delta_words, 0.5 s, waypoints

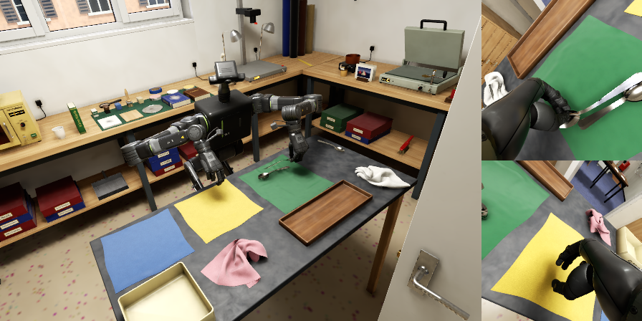R -163 741 1011, -5 100 7, 59 9 -80, 26, tips 15 26 124, 23 67 125, 6 67 125, -10 40 66, -21 39 60. L 190 747 1144, -15 95 28, -45 -32 84, 0, tips 15 -40 124, 24 -50 125, 6 -52 125, -10 -43 56, -22 -41 51. Base. Camera 823, -4 54 84, 100 8 0

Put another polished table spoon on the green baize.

R right 0 open 1i501500500m500500500r500500500l500500499 L left 13 down 17 near 8 tipaway 1 ccw 5 tipleft 1t502484493i498508496m500506497r500500500l500500500 B500500500
